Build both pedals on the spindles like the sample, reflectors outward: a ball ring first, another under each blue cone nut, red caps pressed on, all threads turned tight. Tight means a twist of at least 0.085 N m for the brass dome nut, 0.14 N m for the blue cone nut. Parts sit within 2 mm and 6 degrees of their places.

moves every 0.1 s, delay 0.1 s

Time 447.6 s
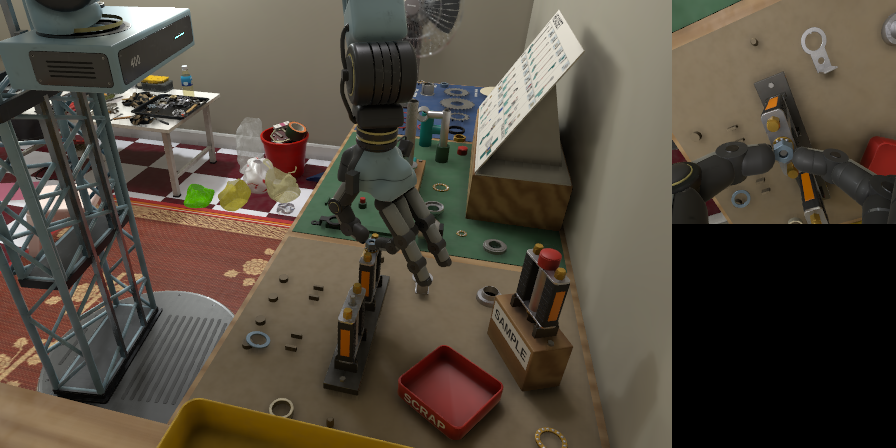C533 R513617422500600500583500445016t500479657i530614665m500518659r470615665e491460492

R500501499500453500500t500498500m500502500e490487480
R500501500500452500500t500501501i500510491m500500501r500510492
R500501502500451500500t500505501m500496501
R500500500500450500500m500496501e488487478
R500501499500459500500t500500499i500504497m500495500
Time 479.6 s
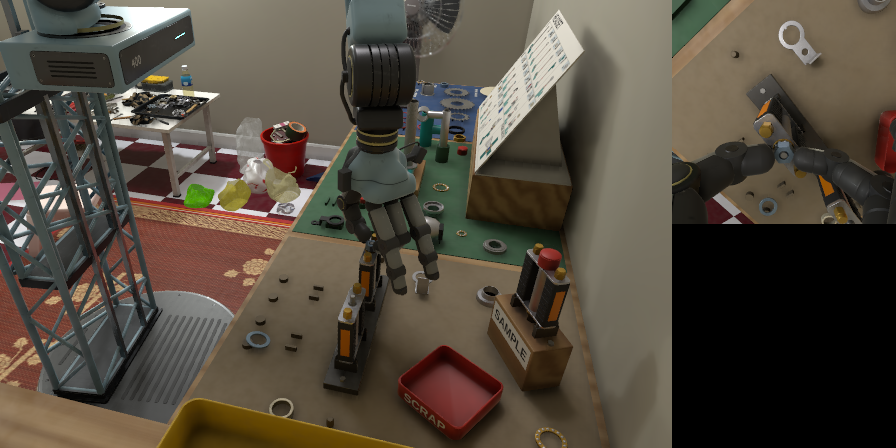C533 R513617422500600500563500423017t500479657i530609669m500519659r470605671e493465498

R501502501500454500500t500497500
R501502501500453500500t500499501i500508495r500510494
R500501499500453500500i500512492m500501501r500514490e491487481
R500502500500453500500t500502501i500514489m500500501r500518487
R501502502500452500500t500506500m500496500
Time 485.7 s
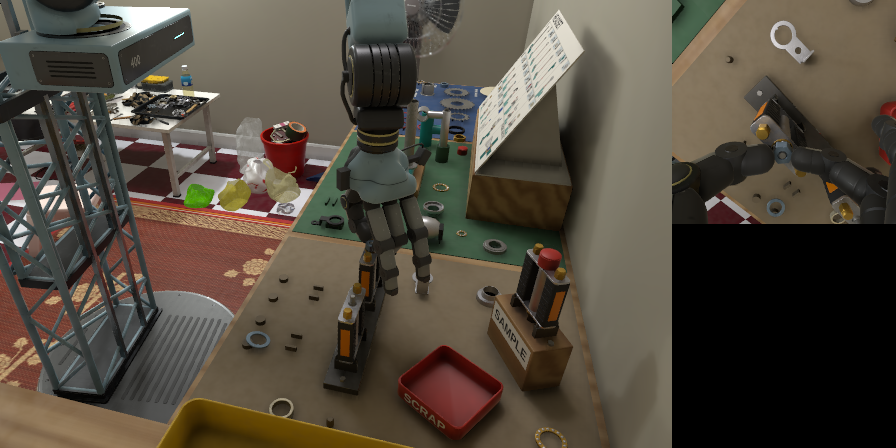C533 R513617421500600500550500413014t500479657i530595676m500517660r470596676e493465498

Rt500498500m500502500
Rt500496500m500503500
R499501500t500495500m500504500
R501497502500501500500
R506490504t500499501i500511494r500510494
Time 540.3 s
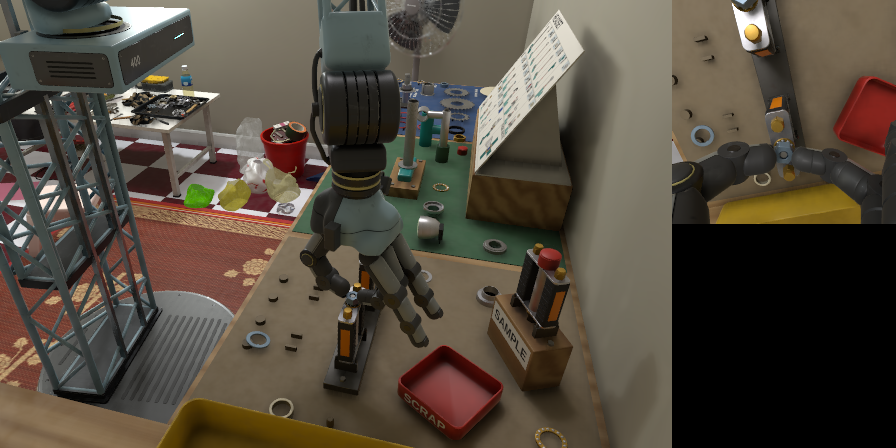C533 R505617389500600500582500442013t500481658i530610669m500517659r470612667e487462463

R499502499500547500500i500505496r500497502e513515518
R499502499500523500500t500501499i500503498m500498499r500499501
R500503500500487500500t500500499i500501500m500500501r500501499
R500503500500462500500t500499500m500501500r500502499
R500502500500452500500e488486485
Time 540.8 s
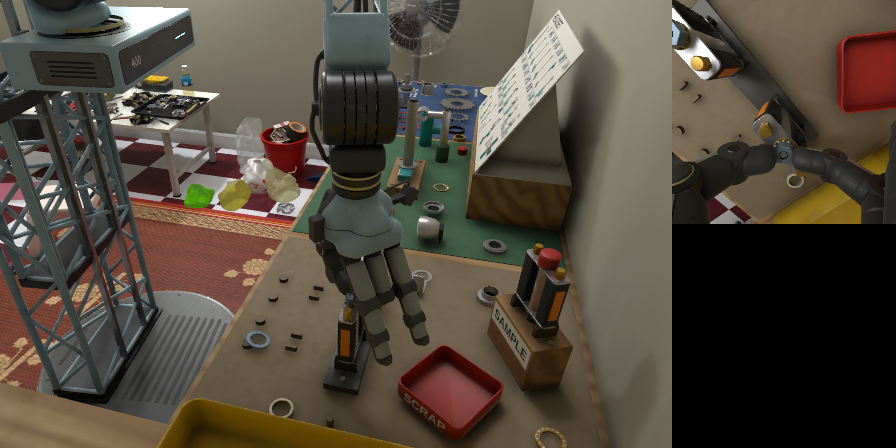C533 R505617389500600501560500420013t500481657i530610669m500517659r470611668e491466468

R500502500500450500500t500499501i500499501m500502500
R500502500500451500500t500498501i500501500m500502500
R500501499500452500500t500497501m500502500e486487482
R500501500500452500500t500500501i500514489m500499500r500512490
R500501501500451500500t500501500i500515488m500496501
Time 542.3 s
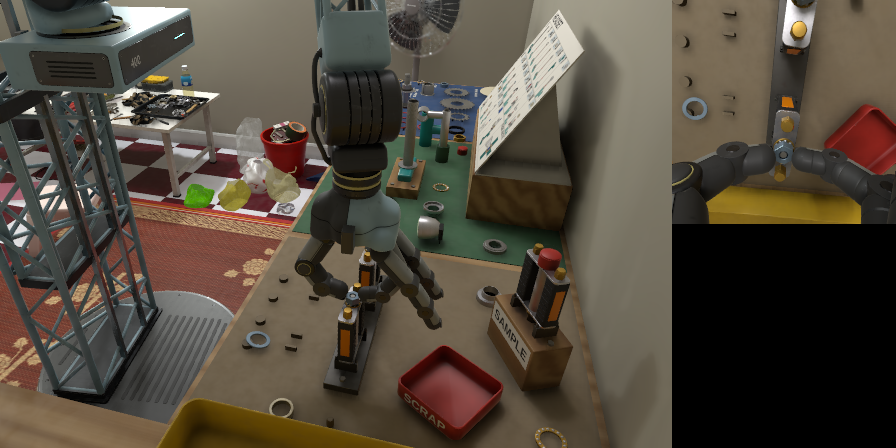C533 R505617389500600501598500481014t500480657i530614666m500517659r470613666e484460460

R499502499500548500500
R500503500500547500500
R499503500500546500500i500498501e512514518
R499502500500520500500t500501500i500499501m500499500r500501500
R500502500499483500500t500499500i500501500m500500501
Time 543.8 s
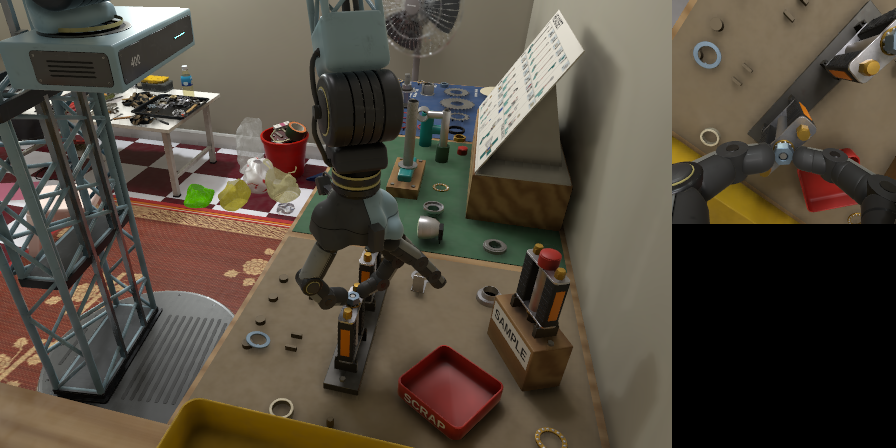C533 R504617389500600500587500549015t500480659i530624657m500518661r470623658e479456453

R501502501t500502498i500498503m500496497r500496504
Ri500494505r500493506
Rt500503499i500493506r500493506
R500501500500514500500i500493506r500493505e506503509
R500502500500534500500t500503499i500492506r500493505
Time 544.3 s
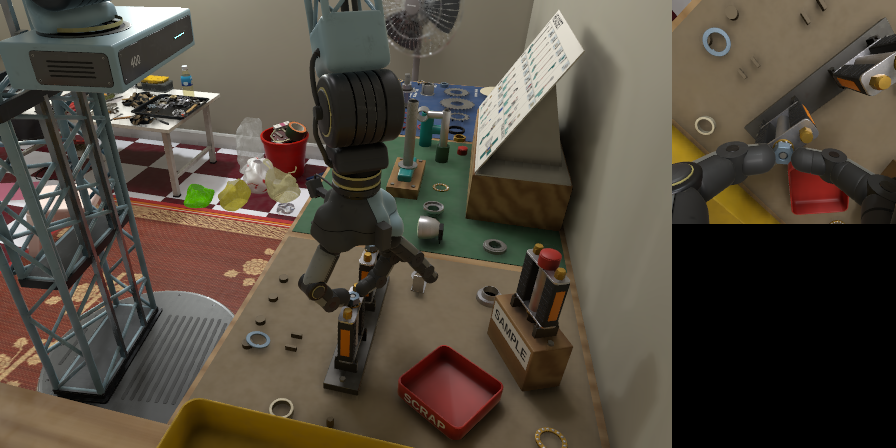C533 R505617389500600500584500555014t500480658i530619662m500517659r470618663e478455450

R500502500500546500500i500495504r500494504
R500502500500549500500i500499501r500494504e516511522
R500502500500550500500i500499501m500497500r500495503
R500502500500549500500i500500499
R499502499500548500500e514513519
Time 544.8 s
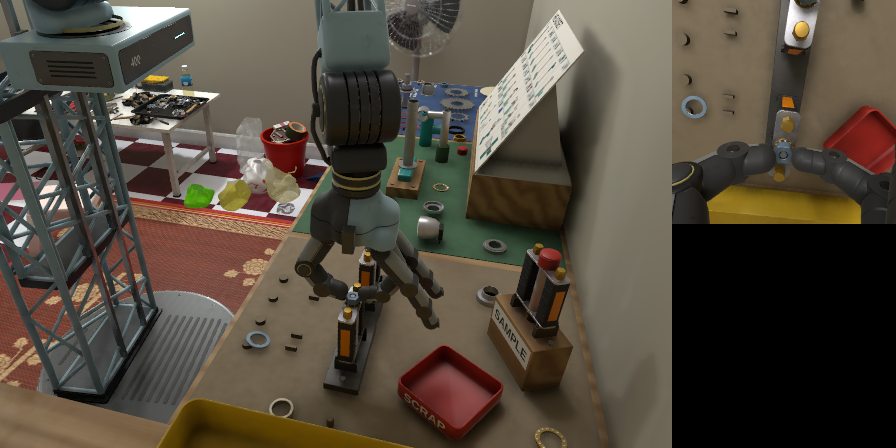C533 R505617389500600500597500474013t500480658i530614666m500517659r470609669e485460460

R499502499500547500500
R499503500500547501500
R499503500500547500500e512515518
R499503500500527500500t500501499i500504497m500498499
R500503500500490500500t500500501i500501499m500499500
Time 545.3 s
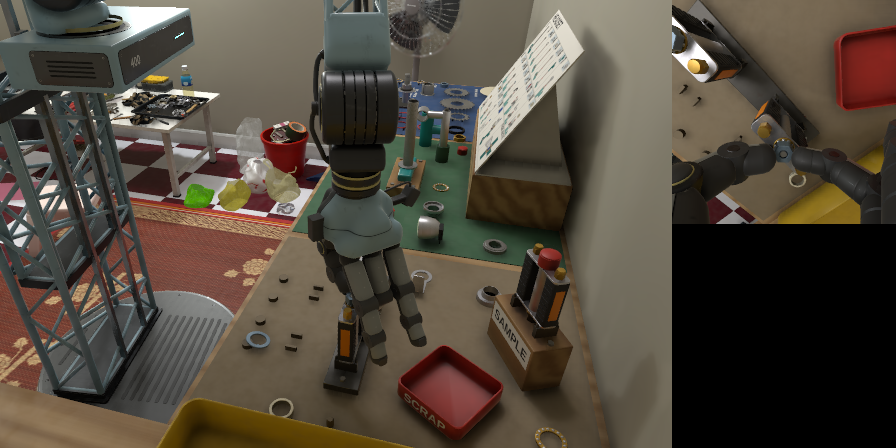C533 R505617389500600500546500411013t500481658i530608670m500517659r470608669e491467469

R500503500500463500500t500499500m500501500
R499502500500453500500e489487484
R500502500500452500500t500498500m500502500
R500502500500453500500t500498500i500505497
R500501500500453500500t500497500m500503500
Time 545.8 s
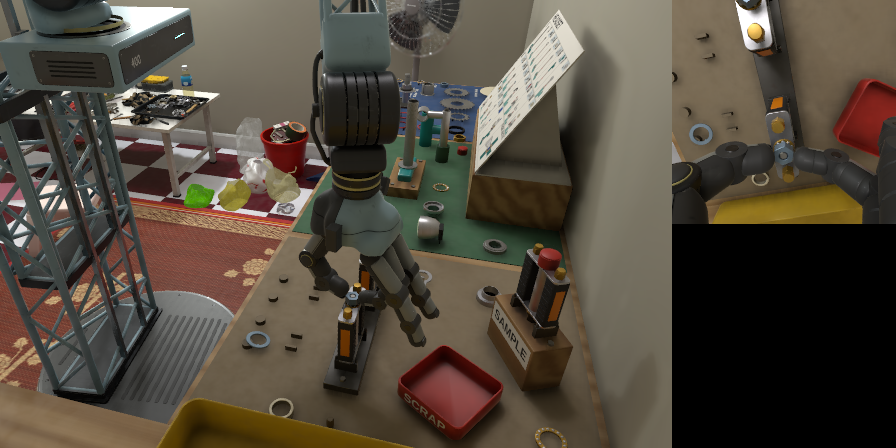C533 R505617389500600500592500460017t500479658i530604673m500519660r470608669e488463464

R500501500500452500500t500500501i500514490m500500501r500517488e486487483
R500501501500451500500t500501500i500518486m500496500
R499501501500450500500t500501500
R499500500500459500500m500495500
R500501499500480500500t500502499i500503497m500499499r500501499
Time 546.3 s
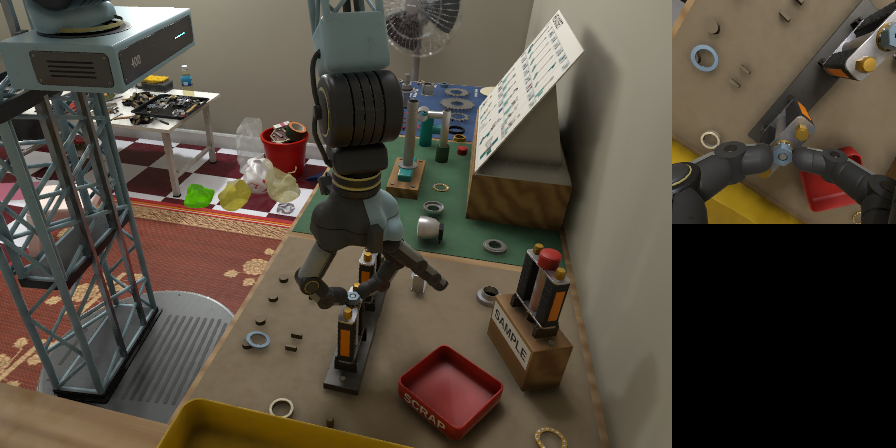C533 R505617390500600501592500539016t500478658i530621660m500518660r470623658e480456453

R500502500500505500500t500504499i500498502m500496498r500497502e503502505
R500502500500530500500t500505498i500493506m500494496r500493506e511506516
R500501500500545500500t500502499i500493506m500497498r500492506
R500501500500550500500t500503499i500493506m500496498r500492506
R500502500500550500500m500496499r500492506e516512522
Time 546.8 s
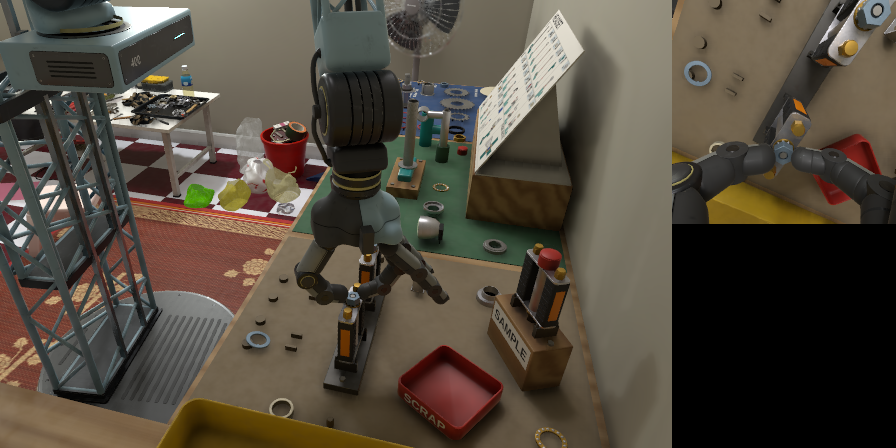C533 R505617389500600500599500512013t500480657i530618663m500517659r470617663e482457456

R499502499500548500500r500492505
R499502500500547500500
R499502499500547500500e513514519
R499502499500546500500
R499502500500546500500
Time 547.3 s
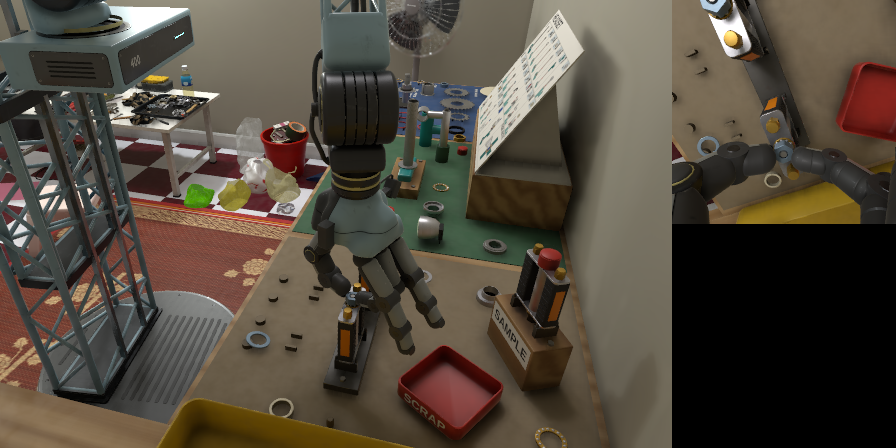C533 R505617389500600500572500431013t500481657i530615665m500517660r470608669e489464466

R499502500500529500500t500501499m500498499
R500502500500493501500t500501500m500499500e501500501
R500502500500465500500t500499500m500501500
R500502500500454500500e489487485
R500502500500452500500t500498500m500502500
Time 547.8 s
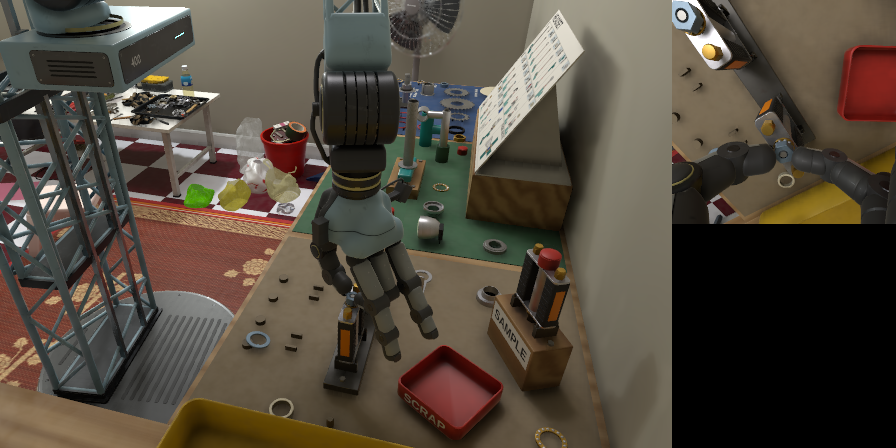C533 R505617389500600500571500429014t500480657i530615665m500517660r470608669e491465468

R500502501500452500500t500498500
R500501501500452500500t500497500m500503500e486486483
R500501500500452500500t500500501i500506495m500500501r500513491
R501501501500452500500t500505501i500510491m500496501r500517488
R500501500500451500500i500509492m500495500e485488481
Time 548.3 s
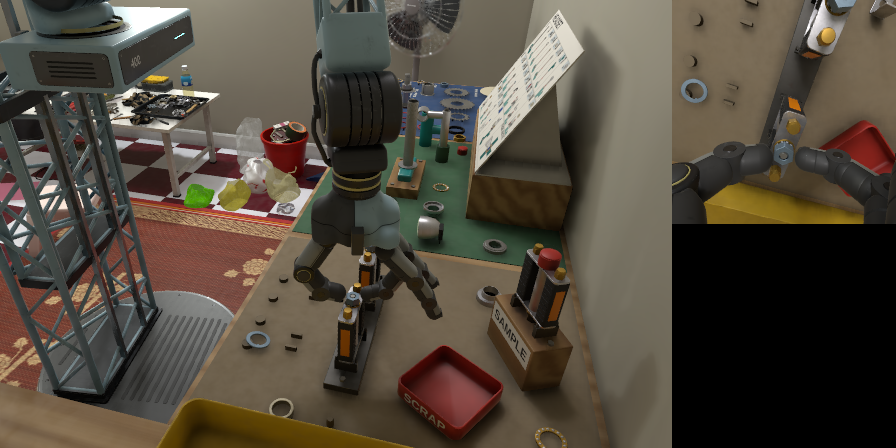C533 R505617389500600500599500510019t500478658i530617664m500520660r470614665e484459458

R499500500500457500500t500501500m500494500
R500501501500476500500t500501499i500505496m500497498r500501499
R500502501t500502498i500501499m500495497r500497503
R500502500i500498502r500495505
Rt500504498i500495504r500493506
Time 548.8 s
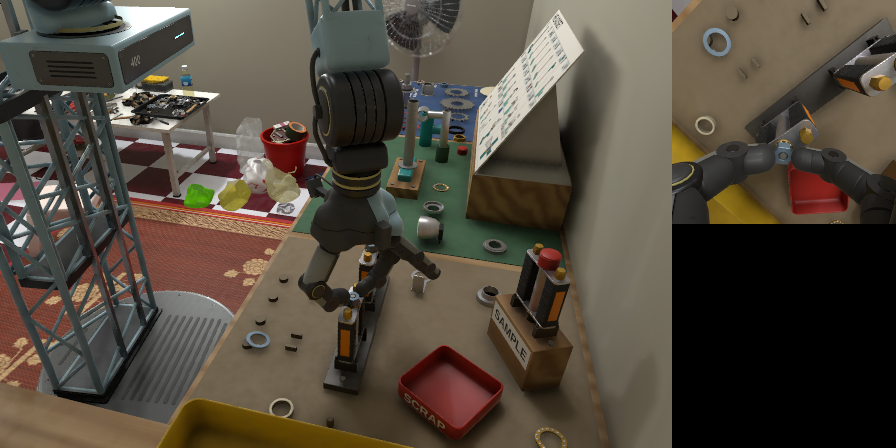C533 R505617389500600500583500556013t500480658i530622660m500517660r470623659e478455452

R500502500500508500500t500503499i500493505m500497499r500494505
R500502500500527500500i500494505r500495504e509506512
R500502499500543500500t500503499i500492505m500496499r500497502
R500502499500550500500i500493505m500495498r500498501e516512521
R500502499500550500500i500496502
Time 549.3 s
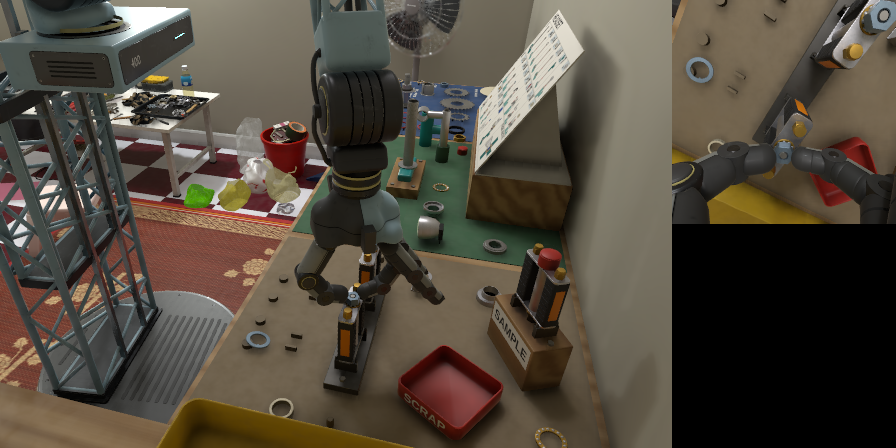C533 R505617389500600500599500516013t500481658i530612667m500517660r470612667e481457456

R500503499500549500500i500496502e516513521
R500503499500548500500r500505496
R499502499500548500500
R499502499500548500500r500507495e512514519
R499503499500547500500
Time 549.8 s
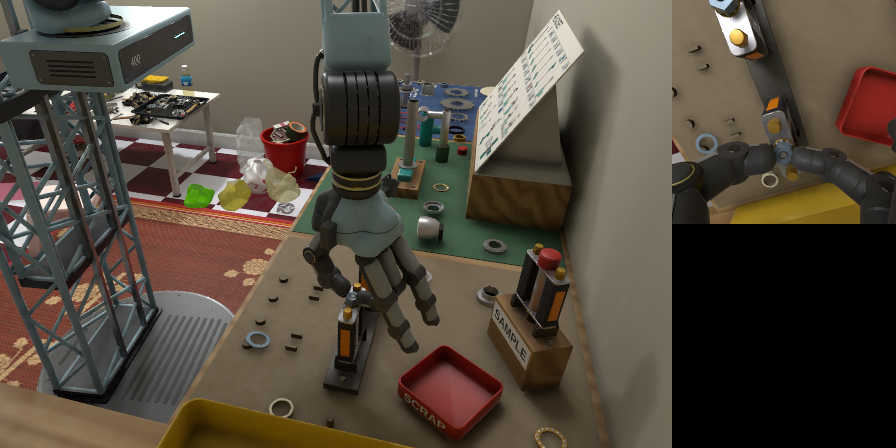C533 R505617389500600501575500434013t500481658i530607670m500517660r470608670e489464465

R499503499500536500500t500502499i500501500m500497499r500504497
R499503499500502500500t500501500i500501500m500499500r500499501e501501502
R500503500500470500500t500499500i500499500m500501500r500497502e494492492
R500503500500455500500i500499500
R500503500500453500500t500498500m500501500
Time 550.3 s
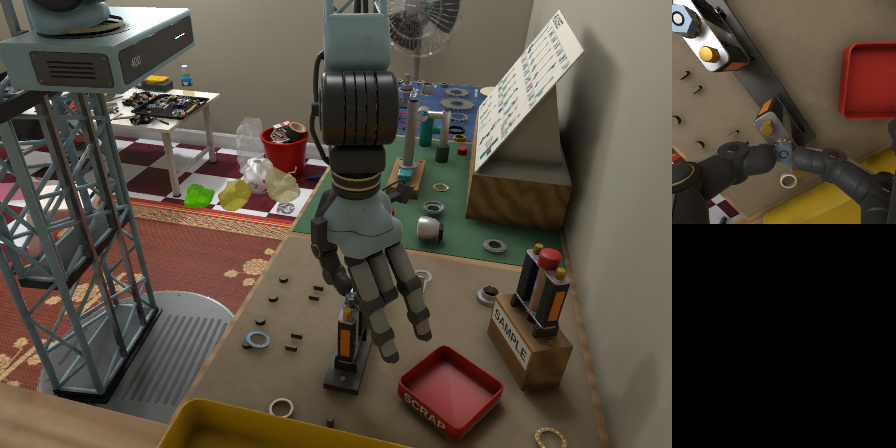C533 R505617389500600501568500427014t500480657i530607670m500518660r470608670e491466468

R500502500500453500500t500498500m500501500e488486484
R501501501500452500500t500497500m500503500
R500501501500452500500t500497500m500503500r500499500e487487484
R499501500500451500500t500504500i500518487m500500501r500517486
R500500500500450500500m500500501
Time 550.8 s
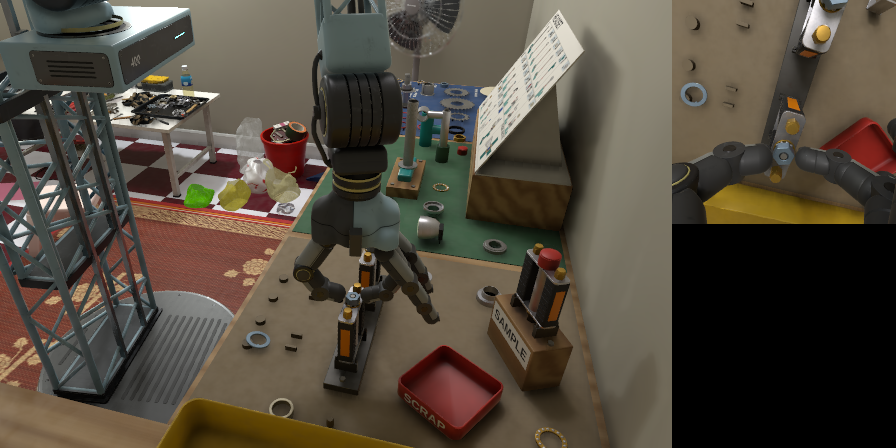C533 R505618389500600500600500507021t500477657i530607669m500521660r470607671e484460459

R500501500500455500500m500499500r500515488e485489483
R500500500500474499500t500499500m500498499
R501501501500497500500t500501499i500499501m500495498r500499501
R501501501500523500500i500493506m500495498r500494505
R500502500500542500500t500502499m500496498r500493506e515509519
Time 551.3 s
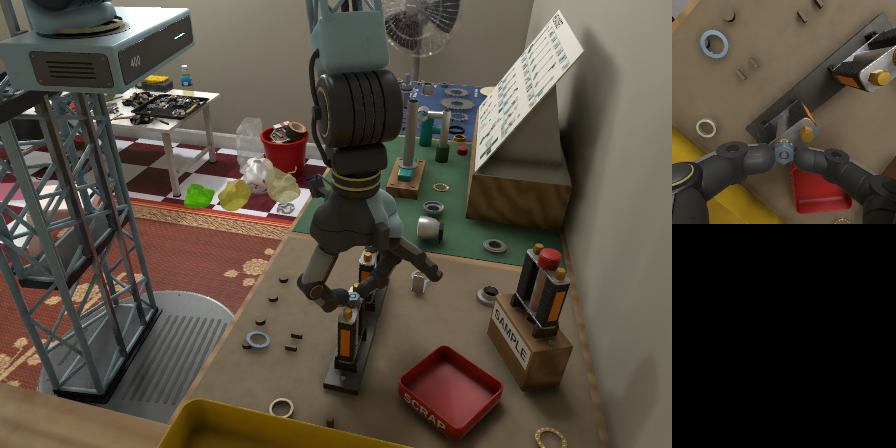C533 R505617389500600500587500550015t500480657i530623658m500518660r470623658e479455452

R500502500500549500500t500503499i500492506r500492506
R500502500500550500500i500493505m500497499r500492506
R500502499500549500500i500493505r500492506e515513521
R500502499500548500500i500494504r500494505
R500502499500547500500i500495503r500495503
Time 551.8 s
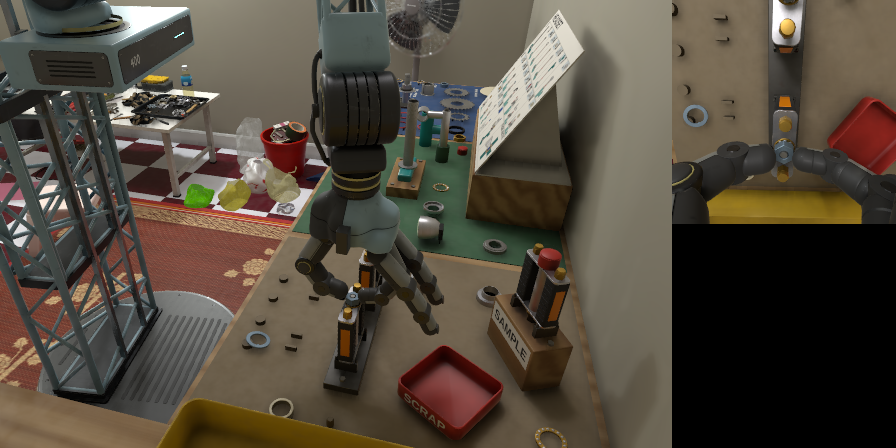C533 R505617389500600500594500465014t500480657i530612667m500518659r470612667e486461462

R500502499500547500500r500498501e512514518
R500502499500547500500
R500503500500539500500t500502499r500499500
R501503500500505500500t500501500i500501500m500499500r500500501e503503505
R500502500500472500500t500499500m500501500
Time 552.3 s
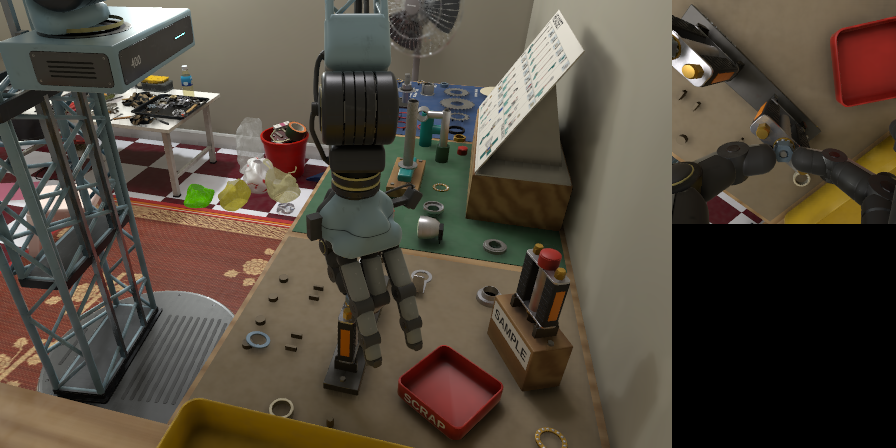C533 R504617389500600500544500410013t500481657i530608669m500517659r470608669e492468470

R500502500500456500500
R500502500500452500500t500498500m500502500r500500499
R500502500500452500500t500498500r500503498e488487484
R500502500500452500500t500498500m500502500
R500501500500452500500t500498500i500502499
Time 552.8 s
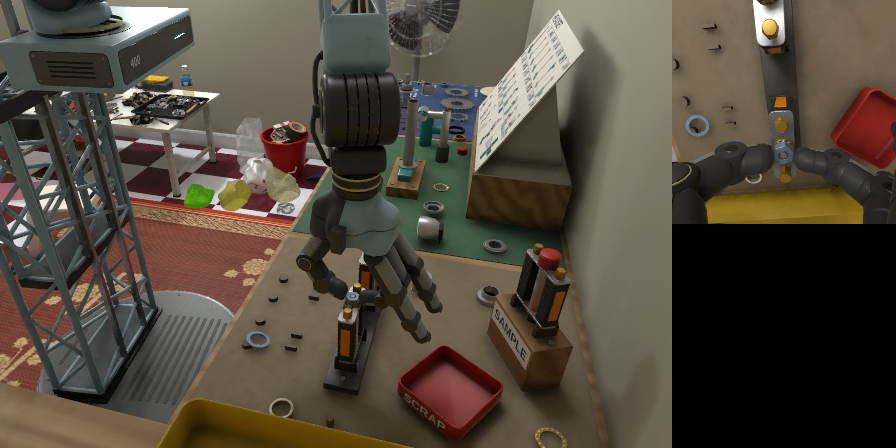C533 R505618389500600500595500470017t500479657i530609669m500519659r470608670e487462463

R500500500500452500500t500504501i500515488m500498501r500515488e485486482
R500500501500451500500t500505501i500515488m500496501
R500501501500453500500e486489483
R500501500500471500500t500499500m500495500
R500502500500495500500t500501499i500501500m500498499r500501499
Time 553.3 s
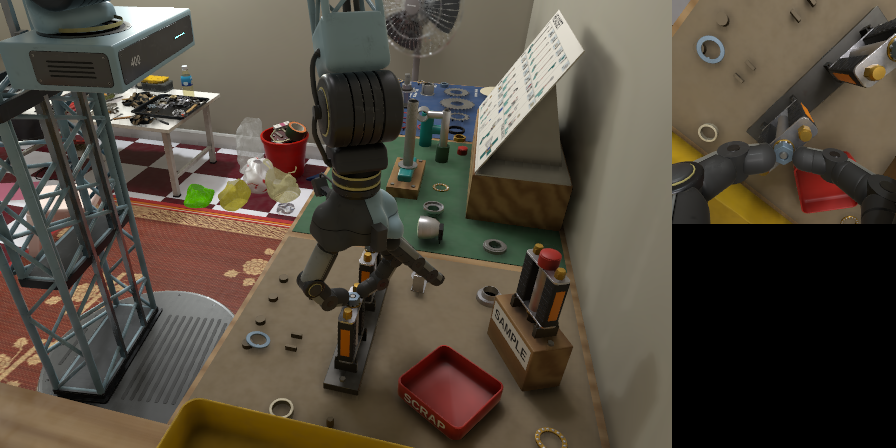C533 R504617389500600500585500553014t500481658i530624658m500518661r470624658e480456453

R500502501500521500500t500502498i500495504m500495497r500497502
R500502500500541500500i500493506r500495504
R500502500500549500500t500504499r500493506e516512521
R500502500500550500500t500503499i500499501r500492506
R500502499500549500500i500501499r500492506e515514521
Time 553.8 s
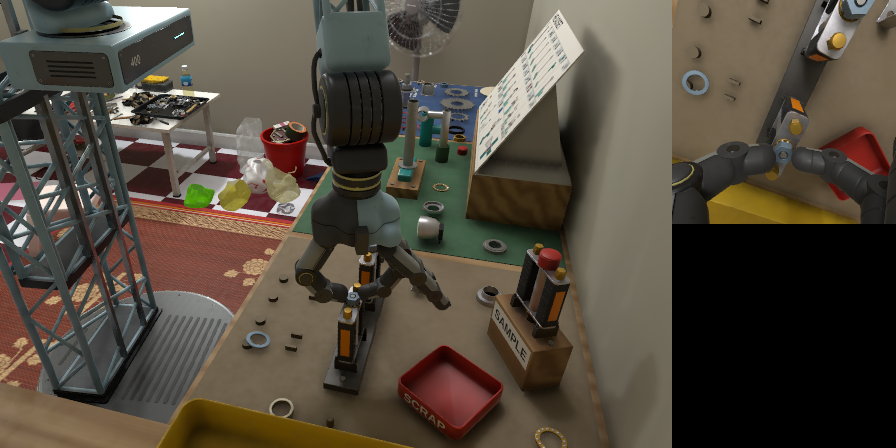C533 R505617389500600500599500511013t500480657i530615665m500517659r470620661e483458458

R500503499500548500500i500501499r500495503
R500503500500547500500r500495503
R500503500500547500500i500498502r500495503e513514518
R500503500500547500500i500496502
R500503500500539500500
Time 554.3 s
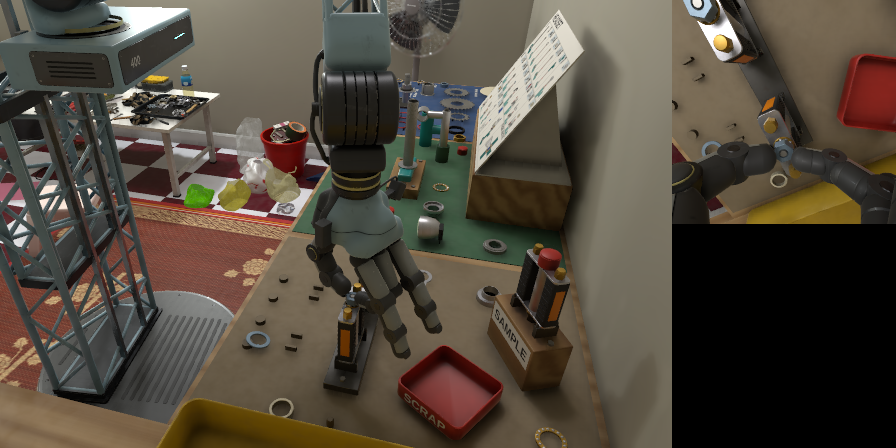C533 R504617389500600500572500431013t500481657i530615665m500517659r470610668e490465467

R500503500500521500500i500497502m500495499r500498502
Ri500495503m500495499
hold
Ri500497502r500500499
Rt500502499i500501500m500498499r500501499
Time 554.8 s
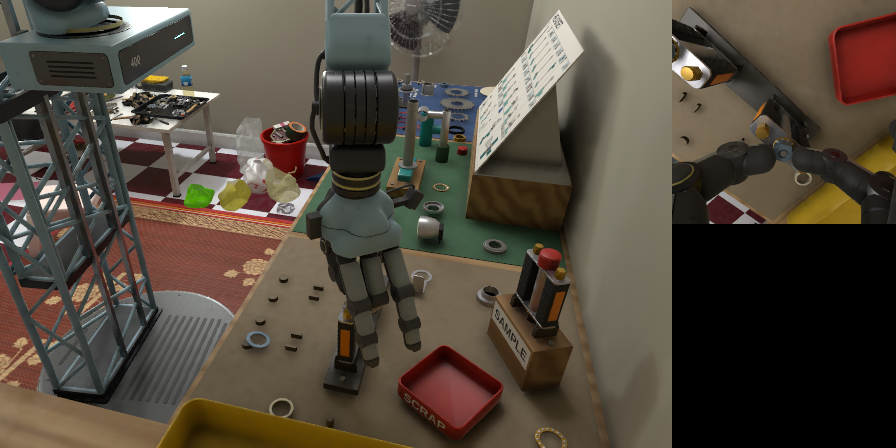C533 R504617389500600500544500410014t500480658i530607670m500517659r470607671e492468471

R500503500500498500500t500501500i500503499m500499500r500501499
R500503500500496500500t500499500i500502499m500501500r500501500e501501501
R500503500500495500500
R500503500500488500500t500498500m500502500
R500503500500472500500t500498500
R500502500500459500500t500496500m500503500e490488487
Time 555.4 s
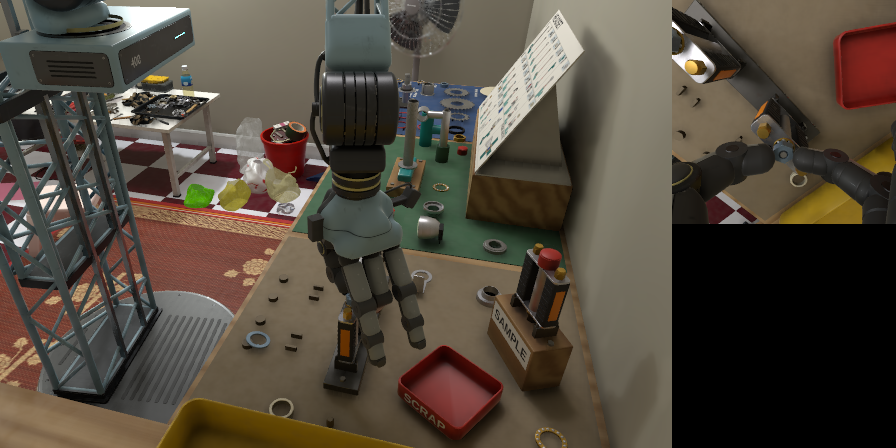C533 R505617389500600500553500415016t500479657i530610669m500518659r470608670e492468470

R500502500500454500500t500497500
R500501501500453500500i500503497r500503498
R500501500500452500500i500509493r500510493e487486483
R500501500500452500500i500511491m500501501r500512491
R501502501500451500500t500505500i500512490m500498501r500513489
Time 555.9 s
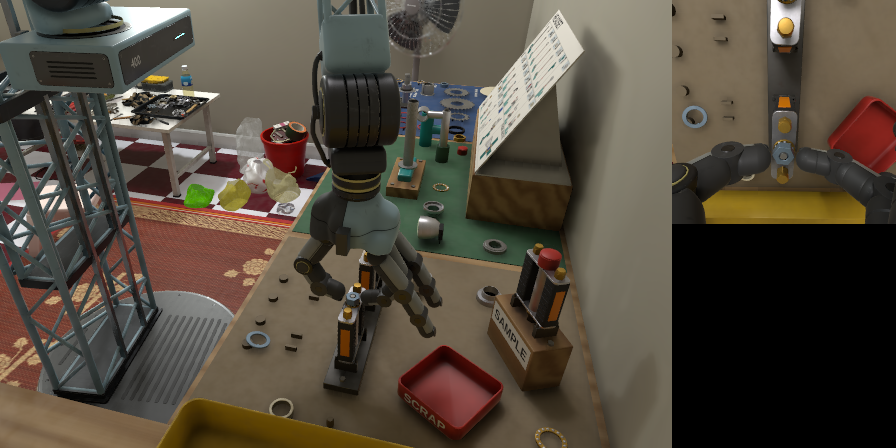C533 R505618389500600500596500472022t500476657i530611668m500521659r470609669e486461461

R500501500500451500500m500496501e485488481
R499502500500459500500
R501502501500477500500t500498500i500502499m500499500
R501501500500494500500t500503498i500499501m500492496r500499501
R501501501500502500500t500510494i500495504m500482489r500495504
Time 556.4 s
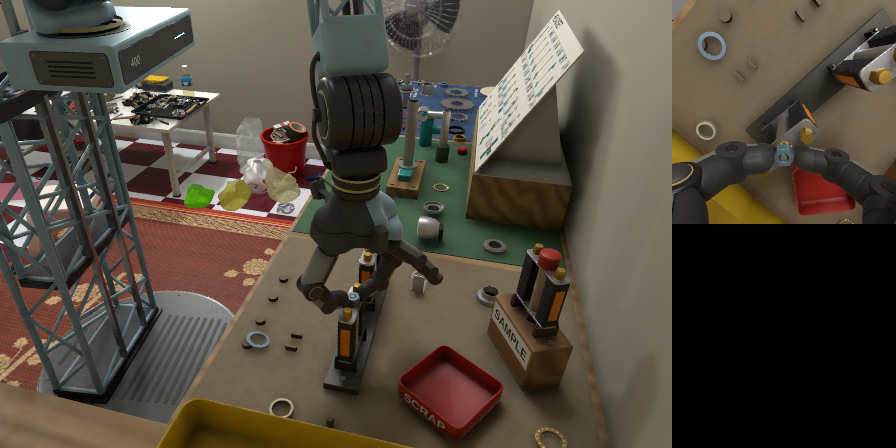C533 R505618389500600500585500552017t500479658i530625656m500519661r470624657e480456453

R500501500500509500500t500517490i500493506m500475483r500493506
R500501500500524500500i500492506m500477486r500492506e508505511
R500502500500538500500t500517491i500492506m500476486r500492506
R500502500500543500500i500492506r500492506e514510519
R500502500500543500500i500492505r500492505
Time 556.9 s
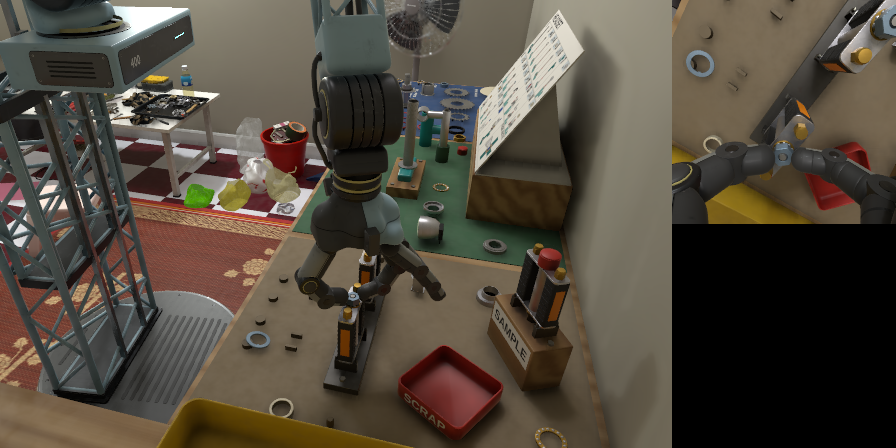C533 R505618389500600500595500531014t500480657i530617663m500517659r470617663e483458456

R500502499500544500500i500492505m500475485r500492505e513512519
R500502499500544500500i500492505r500492505
R500503500500543500500i500492505r500492505
R499503500500543500500i500492504r500492504e512513517
R499503500500544500500i500491504r500491504
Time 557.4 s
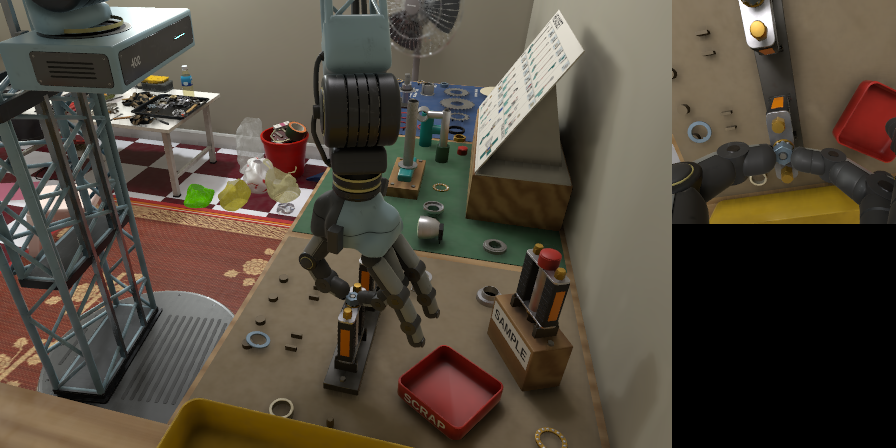C533 R505618389500600500585500448012t500481657i530604671m500516659r470604672e489464465

R499503500500538500500
R499504499500521500500
R499504499500507500500
hold
hold
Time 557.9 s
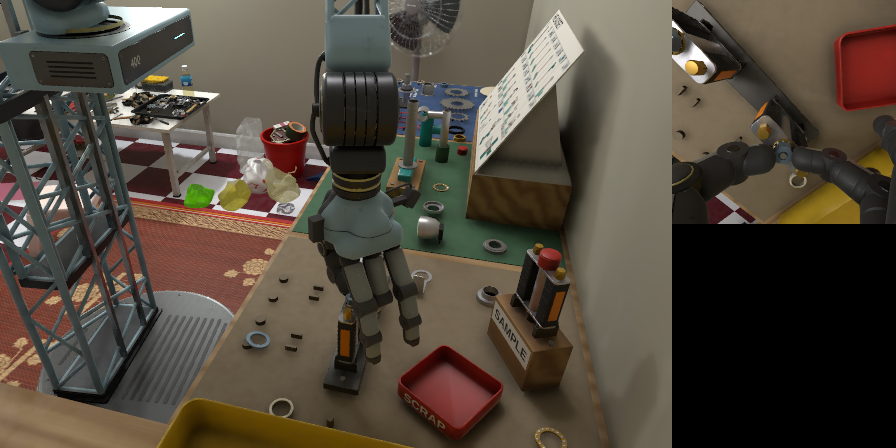C533 R505617389500600500550500414013t500480657i530596675m500517660r470595675e492468470

R499504500500499500500t500510494m500484491
R499504500500497500500t500502499m500497499
R499504499500496500500t500499500m500500501
R499504499500493500500m500501500
R500504500500479500500t500498500e497496495
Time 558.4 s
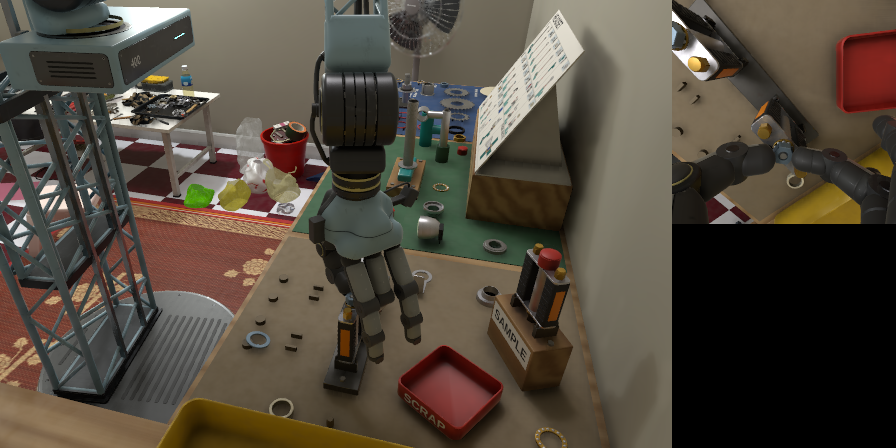C533 R505617389500600500554500416014t500480657i530596675m500517660r470595675e492468470

R500504500500464500500m500502500e494492490
R500503500500455500500t500496500i500502499m500504500r500502499e490488485
R500501500500453500500t500496500m500504500
R499500500500452500500t500496500
R500500500500451500500t500498501i500506497m500501500r500506497e486486483
